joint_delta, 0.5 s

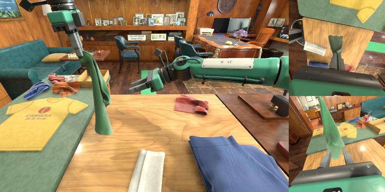R joints 113 31 -111 94 -13 31 -64, 628 45 1063, 7 91 -41, 100 -9 -3, 40. L joints 141 32 -120 76 133 -96 128, 612 222 1210, 4 -10 -99, 100 1 4, 3. Torso joints 512. Base. Head 0 32. Camera 145 0 1325, 85 0 -53, 0 -100 0

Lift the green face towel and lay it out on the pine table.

L500500500500500500500497 B500500500
